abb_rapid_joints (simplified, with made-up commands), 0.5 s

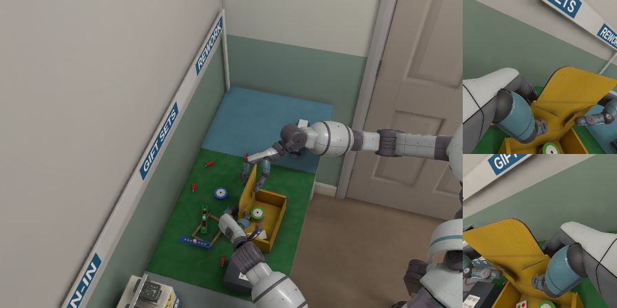R joints 69 25 -37 94 68 -51 44, 811 60 163, -14 82 -55, 98 18 2, 8, tips 22 43 153, 30 71 154, 7 71 154. L joints 63 49 -32 99 84 -44 39, 798 184 168, 1 -83 -56, -100 1 -3, 9, tips 22 -45 152, 30 -74 154, 6 -74 153. Torso joints 432. Camera 378 973 1686, 30 -53 -79, -90 -43 -5
T_ROB_R: MoveAbsJ [69.5,25.2,-37.4,93.8,67.8,-51.4,44.0], v10, fine, tool0;
T_ROB_R: g_MoveTo 7.6;
T_ROB_R: Set_thumb [21.7,42.6,152.6];
T_ROB_R: Set_index [29.9,70.7,154.4];
T_ROB_R: Set_middle [6.6,70.5,153.9];
T_ROB_L: MoveAbsJ [62.7,49.0,-31.8,99.2,84.2,-43.7,38.8], v10, fine, tool0;
T_ROB_L: g_MoveTo 8.6;
T_ROB_L: Set_thumb [21.8,-44.7,151.9];
T_ROB_L: Set_index [29.8,-73.7,153.8];
T_ROB_L: Set_middle [5.7,-73.6,153.4];
Set_torso [431.8];

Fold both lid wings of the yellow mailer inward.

T_ROB_R: MoveAbsJ [68.7,27.1,-36.2,94.4,70.1,-51.8,42.3], v50, fine, tool0;
T_ROB_R: g_MoveTo 35.3;
T_ROB_R: Set_thumb [20.9,28.4,152.5];
T_ROB_R: Set_index [29.7,86.8,153.6];
T_ROB_R: Set_middle [6.1,85.6,153.6];
T_ROB_L: MoveAbsJ [61.2,50.7,-30.2,99.1,87.2,-44.0,36.1], v50, fine, tool0;
T_ROB_L: g_MoveTo 39.1;
T_ROB_L: Set_thumb [20.8,-27.3,152.3];
T_ROB_L: Set_index [29.8,-89.6,154.1];
T_ROB_L: Set_middle [5.6,-86.4,154.0];
